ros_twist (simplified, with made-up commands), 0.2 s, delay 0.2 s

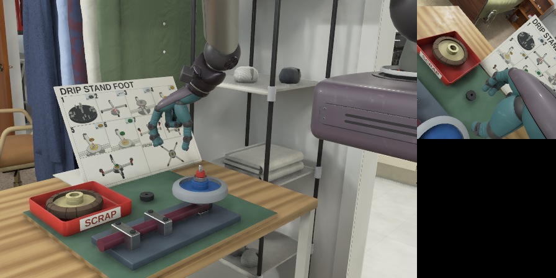R 557 77 179, -1 0 -100, 94 35 -1, 56, tips 15 11 125, 24 82 125, 6 82 125, -10 40 66, -21 39 59. Camera -183 664 447, 70 -66 -26, -68 -73 3

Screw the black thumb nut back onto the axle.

twist: {linear: {x: 0.096, y: 0.014, z: -0.200}, angular: {x: -0.04, y: -0.02, z: 0.24}}
gripper: {position: 0.057}
thumb: {thumb_x: 0.000, thumb_y: 0.000, thumb_z: 0.000}
index: {index_x: 0.000, index_y: 0.000, index_z: 0.000}
middle: {middle_x: 0.000, middle_y: 0.000, middle_z: 0.000}
ring: {ring_x: 0.000, ring_y: 0.000, ring_z: 0.000}
little: {little_x: 0.000, little_y: 0.000, little_z: 0.000}
